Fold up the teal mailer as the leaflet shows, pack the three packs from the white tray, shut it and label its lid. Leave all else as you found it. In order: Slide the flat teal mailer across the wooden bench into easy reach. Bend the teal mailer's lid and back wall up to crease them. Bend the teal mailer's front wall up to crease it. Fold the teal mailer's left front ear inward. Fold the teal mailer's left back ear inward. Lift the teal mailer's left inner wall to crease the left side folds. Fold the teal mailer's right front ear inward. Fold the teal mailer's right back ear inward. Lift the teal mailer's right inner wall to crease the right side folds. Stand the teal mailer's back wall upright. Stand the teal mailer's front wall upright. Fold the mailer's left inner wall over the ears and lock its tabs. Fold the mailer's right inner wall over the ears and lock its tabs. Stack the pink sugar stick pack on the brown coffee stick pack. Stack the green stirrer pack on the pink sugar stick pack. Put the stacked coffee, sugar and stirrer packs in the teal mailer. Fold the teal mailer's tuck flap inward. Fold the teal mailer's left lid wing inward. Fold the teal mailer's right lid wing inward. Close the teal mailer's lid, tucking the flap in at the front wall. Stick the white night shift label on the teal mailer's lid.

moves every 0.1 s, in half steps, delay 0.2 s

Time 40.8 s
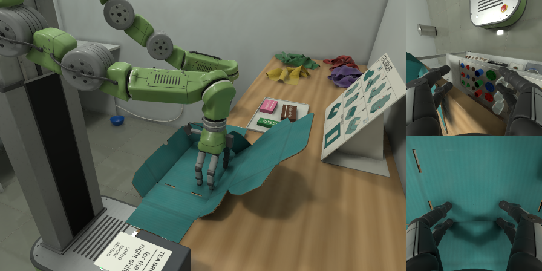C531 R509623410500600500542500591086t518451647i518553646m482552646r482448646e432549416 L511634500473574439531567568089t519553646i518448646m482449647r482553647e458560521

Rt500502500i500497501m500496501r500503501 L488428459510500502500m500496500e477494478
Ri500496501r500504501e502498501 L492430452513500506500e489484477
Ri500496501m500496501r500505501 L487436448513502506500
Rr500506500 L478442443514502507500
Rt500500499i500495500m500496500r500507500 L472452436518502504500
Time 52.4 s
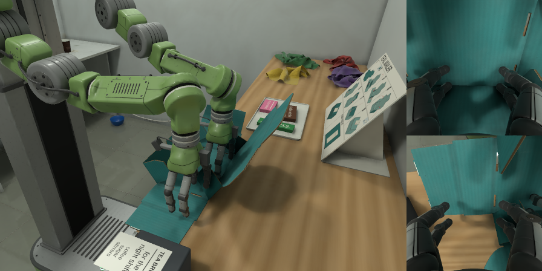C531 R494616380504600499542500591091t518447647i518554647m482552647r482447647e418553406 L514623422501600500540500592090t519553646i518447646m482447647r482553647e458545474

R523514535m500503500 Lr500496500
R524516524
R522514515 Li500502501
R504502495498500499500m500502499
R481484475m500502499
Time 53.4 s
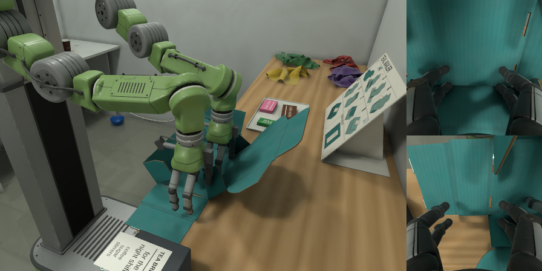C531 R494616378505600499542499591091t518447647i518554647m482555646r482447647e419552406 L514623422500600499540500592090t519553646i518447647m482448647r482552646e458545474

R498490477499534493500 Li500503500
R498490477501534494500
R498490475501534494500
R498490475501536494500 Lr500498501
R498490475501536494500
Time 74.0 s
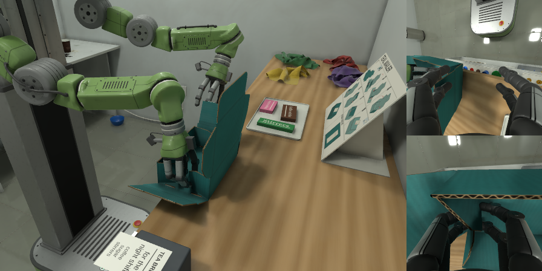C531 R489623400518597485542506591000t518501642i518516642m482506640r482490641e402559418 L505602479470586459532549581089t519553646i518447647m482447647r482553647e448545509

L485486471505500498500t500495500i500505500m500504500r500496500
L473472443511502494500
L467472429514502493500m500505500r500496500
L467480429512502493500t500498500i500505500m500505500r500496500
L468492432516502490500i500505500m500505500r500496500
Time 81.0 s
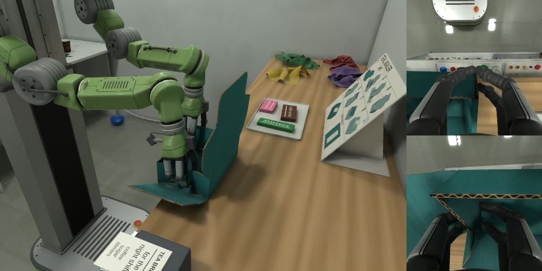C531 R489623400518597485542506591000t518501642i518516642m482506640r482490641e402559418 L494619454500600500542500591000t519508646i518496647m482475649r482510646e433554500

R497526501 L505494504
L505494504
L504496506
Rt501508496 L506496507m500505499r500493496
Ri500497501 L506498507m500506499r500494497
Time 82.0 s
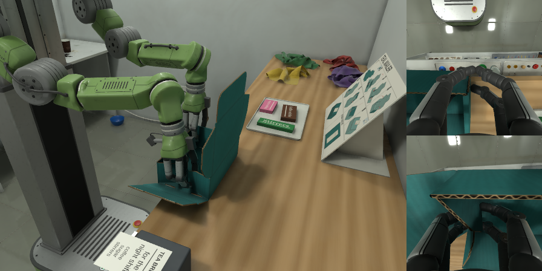C531 R489623400518597485542506591000t518502641i518516641m482506640r482490641e402559418 L495617457500600500542500591000t519508646i518496647m482472650r482499640e432554501

Lm500507499r500491494
Lr500492495
Lm500508498
L502496501
L504494502
L503494504
L505494504
L504494506
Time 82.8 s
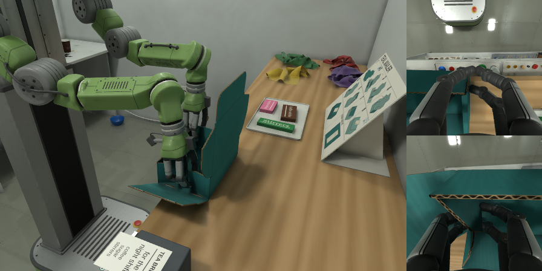C531 R489623400518597485542506591000t518501641i518516641m482506640r482490642e402559418 L496616458500600500542500591000t519508646i518496647m482471650r482497639e432554501

L506496507
Lr500494496
Lr500493495
Lm500511498r500493495
Lm500512498r500492494
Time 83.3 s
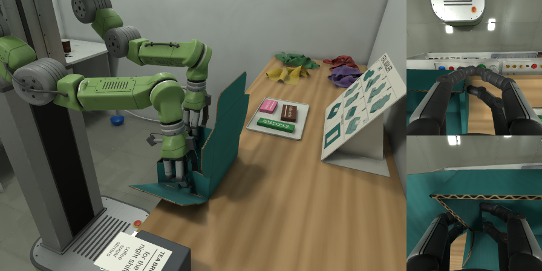C531 R489623400519597485542506591000t518501641i518516641m482506640r482490642e402559418 L496615459500600500542500591000t519508646i518496647m482469650r482493637e432553501

hold
Lr500493495
L502498501
L502494501
L503492504
L505492504
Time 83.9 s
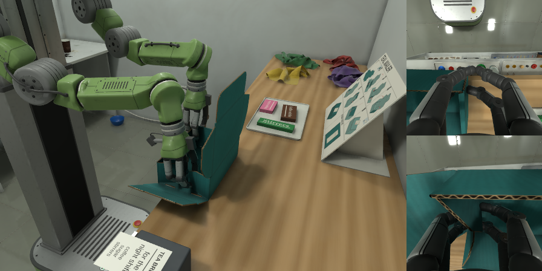C531 R489623400518597485542506591000t518501641i518516641m482506640r482490642e402559418 L496615459500600500542500591000t519508646i518496647m482469650r482491636e432553501

L504494506
L505496504
R497524501 Lr500495496
Lr500494495
Lr500492494
Lr500492493
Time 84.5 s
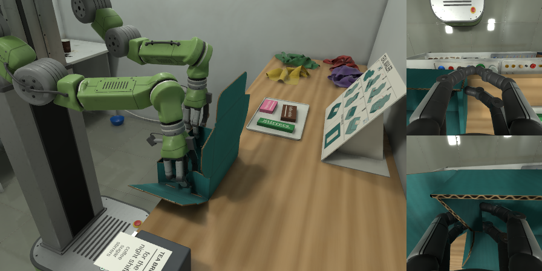C531 R490623400519597485542506591000t518501641i518516641m482506640r482490642e402559418 L497614460500600500542500591000t519508646i518496647m482467650r482488634e432553502

Lm500514497
R497522501t501505498i500497501m500496498r500505498 Lr500493494
R495514497t500502499i500499500m500499499r500502499
R493502492t500499500i500500501m500501500r500499500
R492492489t500498500i500501500m500501500
R492480489t500498500i500501500m500502500r500498500
R495462496t500498500i500502500m500502500r500497500
R497446501t500496500i500503500m500504500r500496500
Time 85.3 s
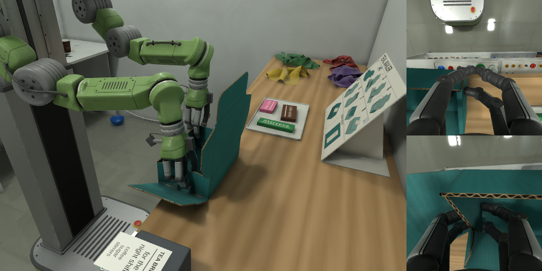C531 R489623398518597485542507590002t518500642i518518642m482507641r482489642e401559418 L497614460500600500542500591000t519508646i518496647m482467650r482487633e432553502

R499428502t500497500i500502500m500502500
R505416509502496501500i500499500m500499500
R521422532504476500500i500497500m500499500
R537442557504456500500t500496501i500498501m500501501r500499501
R549464576507442499500t501488503i500501503m500506504r500497503
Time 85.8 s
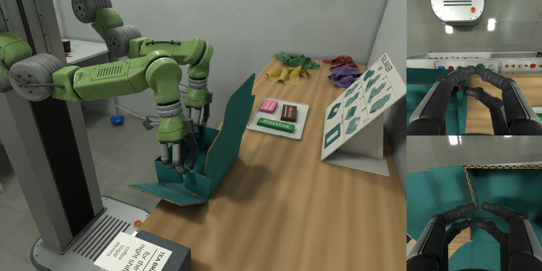C531 R489608398519597485541506591009t518496642i518520641m482510641r482485642e401556418 L497614460500600500542500591000t519508646i518496647m482467650r482488633e432553502

R554476583510436498500t501487504i500503504m500509505r500496504
R555484585510434498500t501489503m500508504
R557486586510434498500t500494502i500500502m500506502r500498502
R556486584511434496500m500504501r500498501
R550488577510434493500t500498501
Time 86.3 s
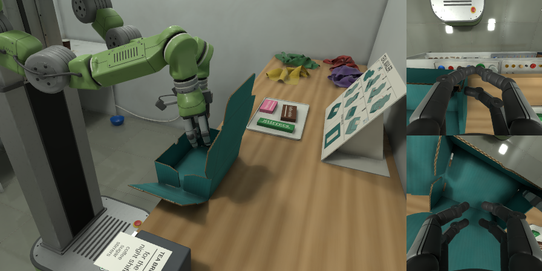C531 R501598418523597502492500600022t519483645i518521645m482517645r482481646e411551419 L497614460500600500542500591000t519508646i518496647m482467650r482488633e432553502

R535500554507434490500i500500501
R518514533505436485500
R509520518506440483500
R505518513506446483500
R504514511505454485500
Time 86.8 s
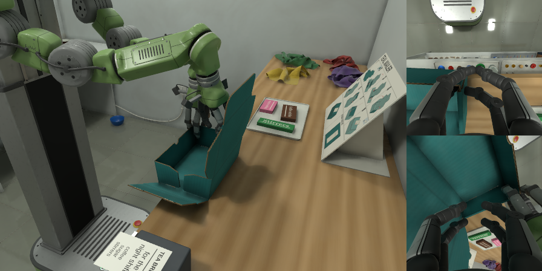C531 R513598435522595522437497578025t519479647i518521647m482520646r482479646e422549421 L497614460500600500542500591000t519508646i518496647m482467650r482488633e432553502

R505514509504462486500
R504514506502474490500
R500516504501484494500
R499508502499492497500
hold
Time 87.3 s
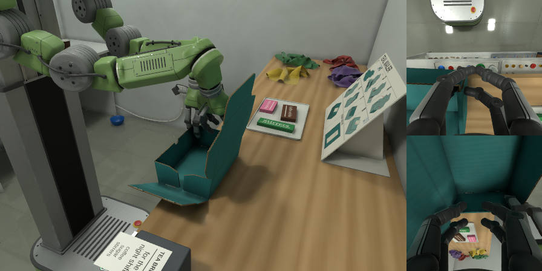C531 R514602438522591534412503548025t519479647i518521647m482521646r482479646e424551419 L497614460500600500542500591000t519508646i518496647m482467650r482488633e432553502

hold
hold
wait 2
R496500498
hold
hold
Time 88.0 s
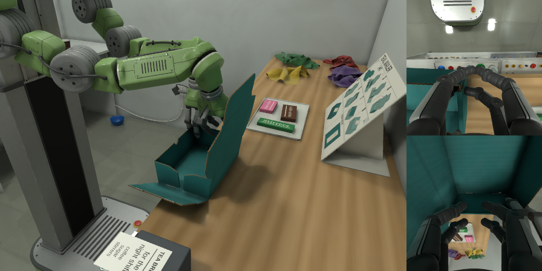C531 R514603438522591534411504545025t519479647i518521647m482521646r482479646e424551419 L497614460500600500542500591000t519508646i518496647m482467650r482488633e432553502

hold
R500502500500502500500t500505500i500495500m500496501r500505500
R504506497
R503508499500502500500t500505500i500494500
R500510500t500505500i500494500m500494500r500505500
R497514501t500505500i500494500m500494500r500505500 L497500501
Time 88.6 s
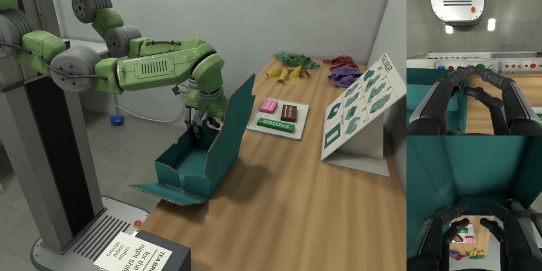C531 R515604438522591534411504546017t519484647i518517647m482518647r482483647e424551419 L497614460500600500542500591000t519508646i518496647m482467650r482488633e432553502

R498514499t500505500i500494500m500494500r500505500 L497502501
R498514499t500505500i500494500m500494500r500505500 L497504501
R498518499t500505500i500494500r500505500 L498506499
R498524499t500505500i500494500m500495500r500505500 L498508499
R498530499t500504500m500496501r500505500 L500510500
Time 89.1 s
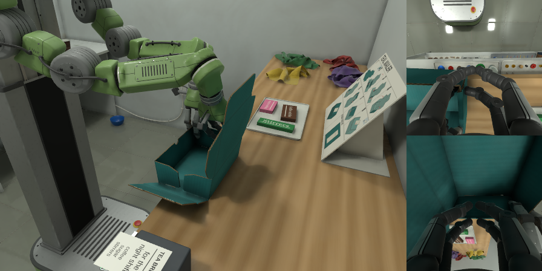C531 R515606438523591535411505546002t519491647i518509647m482511646r482489647e424552419 L497615460501600500542500591000t519508646i518496647m482468650r482488633e432553502

R499534502i500497499m500497501r500504500 L499512502
R496538503m500497502
Rm500497501
L500510500
Rt500504498i500494498m500499500r500502499
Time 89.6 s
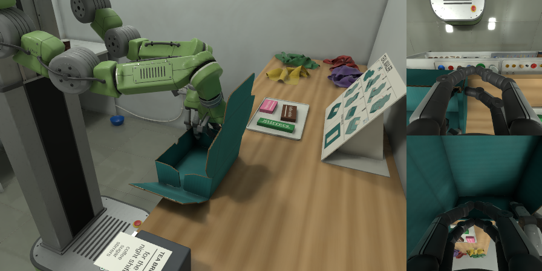C531 R515607438525590536411506546000t519494647i518507648m482507645r482494646e424552418 L497615460501600499542500591000t519508646i518496647m482468650r482488632e432553502

Rt500505497i500492496m500497499r500504498
Rt500505498i500492497
Rt500505498
hold
R494528504t500504498i500494497m500499501r500502500 Lt500498499i500504498m500510498r500494496
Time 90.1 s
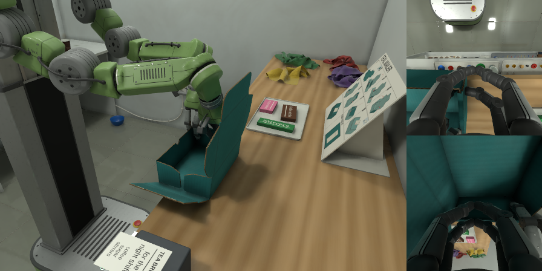C531 R516608438524590536411506546000t519494647i518506647m482506644r482494644e424553418 L497616460501600499542500591000t519508646i518496647m482468650r482488632e432554502

R496514505t500491501i500506500m500510503r500491503 L499502497t500499500i500501500m500503500r500498499
R496498503t500474503i500530502m500532505r500469505 L499498497t500501500i500499500m500499500r500501500
R496478503496498503500t500456500i500545500m500546503r500454503 L499496497t500501500i500499500m500499500
R495460502498502504500i500540499m500547501r500454500 Lt500502500i500498500m500498500r500502501
R486458491498526510500t500477497m500536497r500474497 Lt500503500i500497500m500498500
R478464481495550515500t500490498i500510498m500513498r500489498 Lt500508500i500493500m500496499r500509504
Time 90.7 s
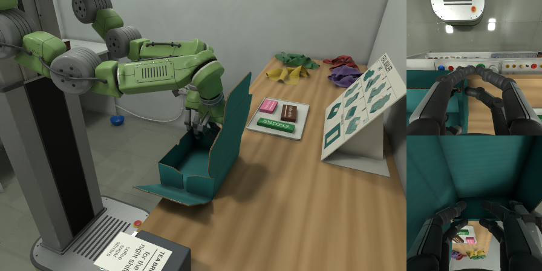C531 R516607438523591535411505546043t519470650i518529650m482527648r482471649e424552419 L497615459500600500542500591000t519509647i518494647m482466650r482490633e432553502

R473472478496562518500t500496499m500501500r500498499 Lt500513500i500483500m500495498r500523509
R472472480495564520500t500499500m500495501 L498496499t500516500i500479500m500492497r500531511
R473474483495564520500r500501500 L500488500t500516500i500479500m500490498r500532509
R475474484495564520500e499490506 L500476500t500511500m500493499r500523505
R474474479497564521500m500499500 L497464501m500498500r500514503
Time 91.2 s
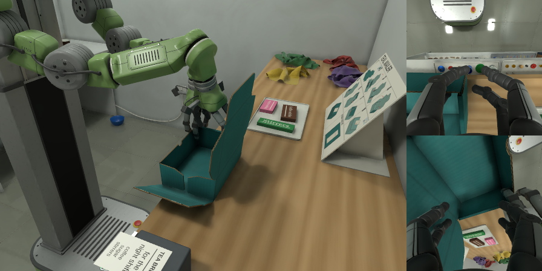C531 R510598433523595522437497578090t519447646i518553647m482555646r482446646e420550420 L497615459500600500542500591026t519523647i518480647m482461648r482509641e432553502

R472474469497564521500 L497456501m500502500r500507501
R457482449496558518500 L497446501m500504500
R444488430497554516500 L499442493m500505500r500502500
R439492418497550516500 L507460457m500505500
R439492414497548516500 L517484417m500505500
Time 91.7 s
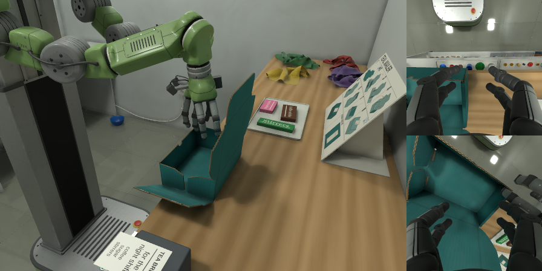C531 R501592423514599507495494600090t519447647i518553647m482553647r482446646e416546419 L497604459501600500542500591051t519534647i518467647m482457647r482533647e433548501

R440494412497548516500 L522502400500502500500m500505500
R440496410498546514500 L525510399m500505500
R436498410501534512500 L525538419m500504500
R429498407507520508500 L523568440
R424500407513510501500 L523590460
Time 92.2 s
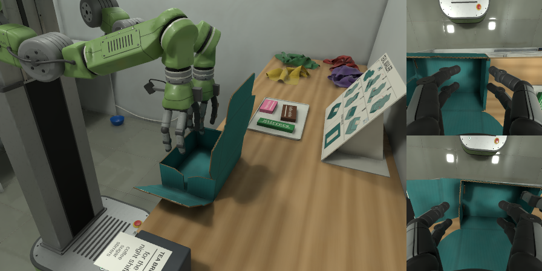C531 R485590400503600502537497593090t519447647i518553647m482553647r482446646e409543414 L503602438500600500543500590051t519534647i518467647m482464647r482533647e445545487

R424502407514504498500 L521590470
R424504407514500498500 L513568482
R425508410517500497500 L507538494
R425526414524502496500 L502524501
R425546423531502495500 L501520503498500499500
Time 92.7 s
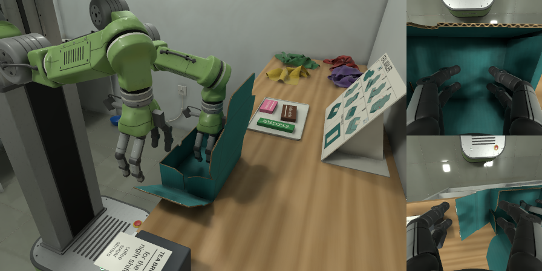C531 R468590378503599512544488589090t519447647i518553647m482553647r482446646e401543408 L507620429500600501543500590051t519534647i518467647m482465647r482533647e451548480

R434566434537502491500
R444584445542502486500 L500514504i500499500
R463602461542502476500
R482604483538504467500
R507574523523504475500 Li500499501
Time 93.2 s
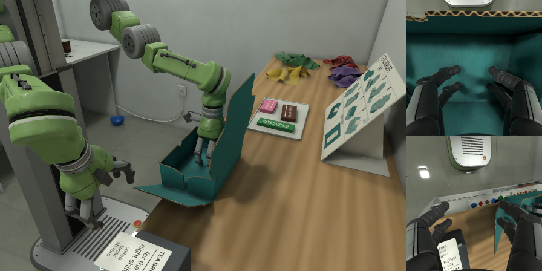C531 R449606359513588546542453578090t519447647i518553647m482553647r482446646e398547391 L508623429501600499543501590050t519534647i518467646m482466647r482533646e452548480

R526532558507502490500 Li500498501r500501501
R532478573497500505500 Lm500499500e500514500
R529438566493500514500e497494549 Le500512500
R527428557490500517500
R525442551488498516500
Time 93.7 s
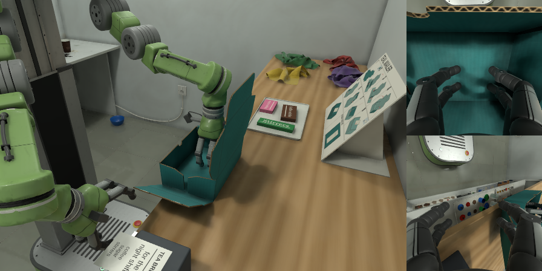C531 R452617366524578558536438569090t519447647i518553647m482553647r482446646e396551394 L508623428501600499543500590050t519533647i518467646m482467646r482533646e452549480

R521454541490498513500 Lt500501500
R516464532493498510500
R510480520 Lr500503501
hold
hold
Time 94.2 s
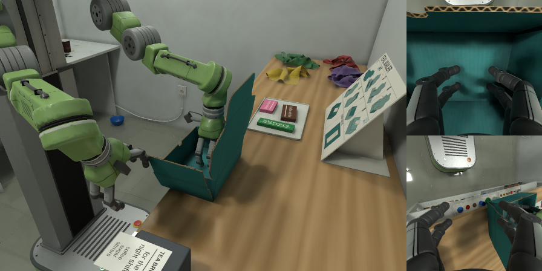C531 R458602378513586550543450575090t519447647i518553647m482553647r482446646e396547403 L508623428501600499543500590051t519534647i518466646m482466646r482533646e452549480

hold
hold
Lr500504501
R501498503
hold
R501500503
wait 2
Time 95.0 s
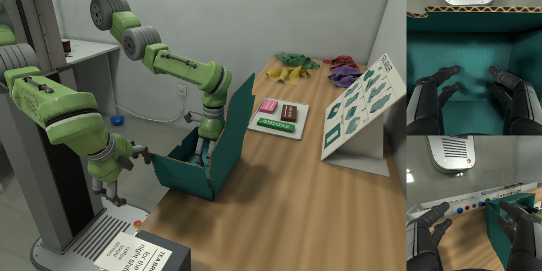C531 R458602379512586550543450575090t519447647i518553647m482553647r482446646e397547403 L508623428501600499543500590051t519534647i518466646m482466646r482533646e452549480

R526484521494498504500t500502500i500498500m500498500r500503500 L496514503i500498502r500505501
R547472542489494506500t500505500i500495500m500495500r500505500 L497514501
R548472558486494507500r500505500 L500514500
R538480564486498507500i500495500m500495500r500506500 L502514501
R534492569481498507500t500502500i500495500m500495500r500505500 Li500495501r500502501
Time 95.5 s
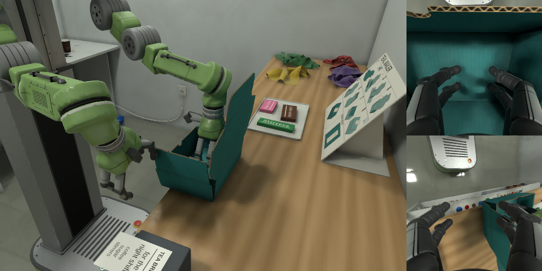C531 R463600383510588547543454578087t519449647i518552647m482551647r482449646e399545404 L508623428500600499543500590050t519534647i518468646m482466646r482535646e452549480

R532502568475498506500i500495500m500495500r500505500 Lr500501501
R528518562471496504500t500502500i500495500m500495500r500505500 Lr500500501
R525530556468496503500t500503500i500495500m500495500r500505500
R519540544464498501500t500504500i500495500m500495500r500505500 Lr500499501
R513542533464500501500t500504500i500495500m500495500r500505500
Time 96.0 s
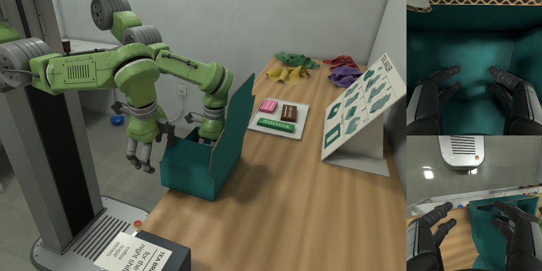C531 R472600400503597526542475587075t519453647i518544647m482540646r482457646e399547413 L509623427501600499543500590052t519534647i518466647m482466646r482536647e453549479

R509542519472500503500t500505500i500495500m500495501r500505500 Lr500498501
R504542511480500506500t500505500i500495500m500496501r500505500
R501540503t500505500i500495500m500496501r500505500 Lr500498501
R498536499t500505500i500495500m500495500r500505500 Lr500498501
R495532496t500505500i500495500m500495500r500505500
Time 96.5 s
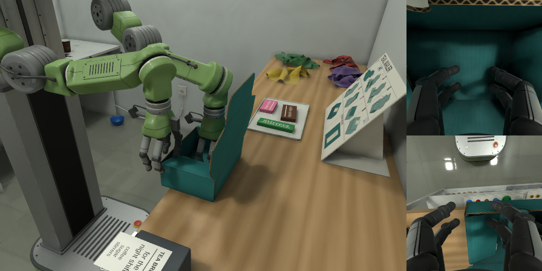C531 R475610406500600501542499591061t519460647i518537647m482531646r482464646e399552417 L509623427501600500543500590053t519534647i518465647m482466646r482536647e453549479

R494530493t500505500i500495500m500501500r500505500 Li500499501r500497500
R495526491t500505500i500495500r500505500
R496520494t500505500i500495500r500505500
R496516494t500505500i500495500r500505500 Li500500501r500496500
R496514494t500505500i500495500m500500501r500505500
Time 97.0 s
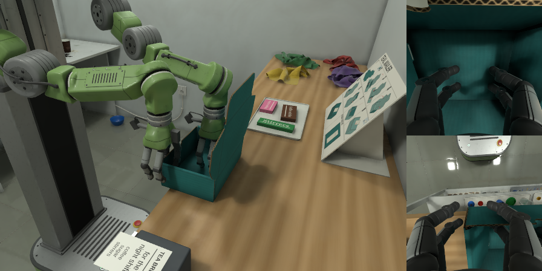C531 R474618404500600501542499591046t519467647i518530647m482531646r482471646e398555417 L509623427501600499543500590053t519534647i518465647m482466646r482535647e453549479

R496510494t500505500i500495500r500505500
R496506494t500505500i500495500r500505500 Li500501501
R498504495t500505500i500495500m500499500r500505500 Lr500495500
R498502495t500505500i500495500r500505500
R498498495t500505500i500495500r500505500
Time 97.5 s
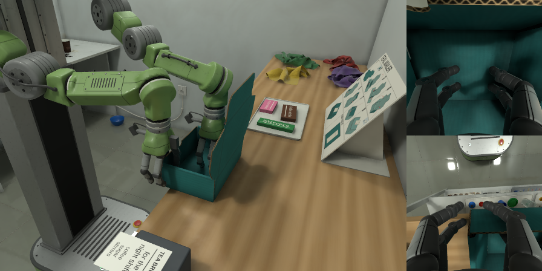C531 R473620403500600501542499591033t519474647i518523647m482533647r482477646e398555417 L509623427501600499543500590053t519534647i518465647m482466646r482535647e453549479

R497496496t500505500i500495500m500499499r500505500 Li500502501
R499496497t500505500i500495500r500505500 Lr500494500
R499494497t500505500i500494500m500499499r500505500
R500494500t500505500i500494500m500499500r500505500 Li500503501
R499496502t500505500i500494500m500499500r500505500
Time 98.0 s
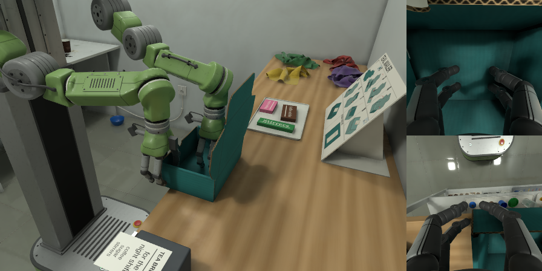C531 R473620402500600501542499591016t519483647i518515647m482536647r482485646e398555417 L509623427500600499543500590053t519534647i518465647m482466646r482535647e453549479

R499498502t500505500i500494500m500499500r500505500 Lr500493500
Rt500505500i500494500m500499500r500500499
R500500500t500505500i500495500m500499500r500500499 Li500503501
Rt500505500m500499500
Rt500503498i500495497m500494499r500506498
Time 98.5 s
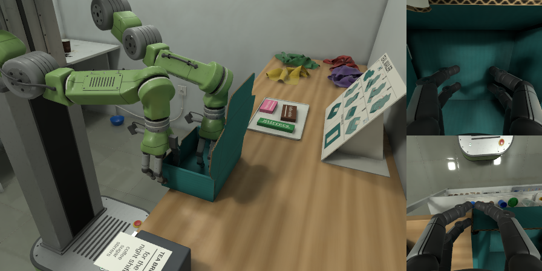C531 R473619402500600501542499591000t519491647i518507647m482539647r482488647e398555417 L509623427500600499543501590052t519534647i518466647m482466646r482534647e453549479

Rt500512493i500481489m500479495r500520491
Rt500506496i500489494m500488498r500512495 Li500503500r500496500
R500500500t500501499i500496498m500497500r500505499
hold
hold
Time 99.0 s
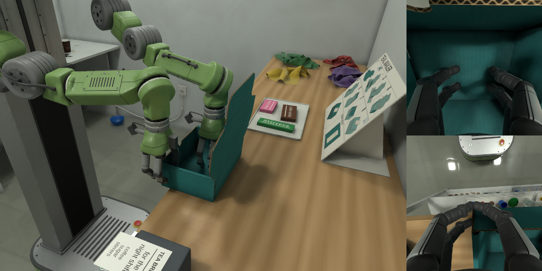C531 R473619402500600501542500591000t519493646i518504646m482530645r482491646e398555417 L509623427500600499543501590052t519534647i518466647m482466646r482533647e453549479

Ri500497498r500504498
Lr500497499
Rt500502499
Lr500497500
Ri500496499 Lr500499500
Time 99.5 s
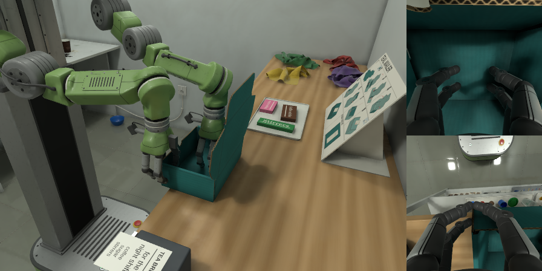C531 R473619402500600501542499591000t519492646i518505646m482534646r482489646e398555417 L509623427501600499543500590052t519534647i518466647m482466646r482533647e453549479

hold
hold
Lt500499500r500501500
Lr500501501
Lr500502501
Lm500500501
Lr500503501
hold
Lr500504501
hold
Lr500505501
Li500501501
Lm500499500
Lt499500500r500506501
hold
hold
Li500500501r500507502
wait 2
Lt501500500r500508501
Li500499501
